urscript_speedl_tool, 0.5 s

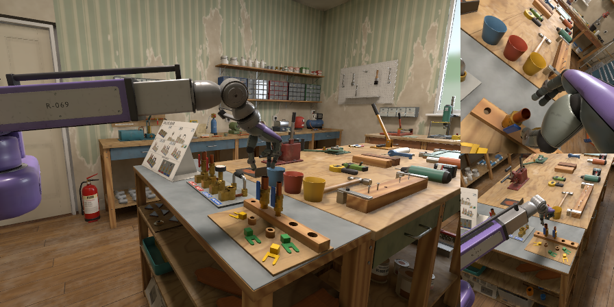R 96 157 677, 0 100 -1, 86 1 50, 47, tips 15 17 122, 24 79 123, 6 79 123, -9 31 78, -18 32 70. Base. Camera 323, 0 18 98, 100 0 0

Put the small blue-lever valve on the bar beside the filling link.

speedl(in_tool([-0.107, 0.006, 0.009, 0.00, 0.03, -0.01]), a=5)
rq_move(126)
set_thumb([0.000, 0.000, 0.000])
set_index([0.000, 0.000, 0.000])
set_middle([0.000, 0.000, 0.000])
set_ring([0.000, 0.000, 0.000])
set_little([0.000, 0.000, 0.000])
set_base([0.000, 0.000, 0.000])
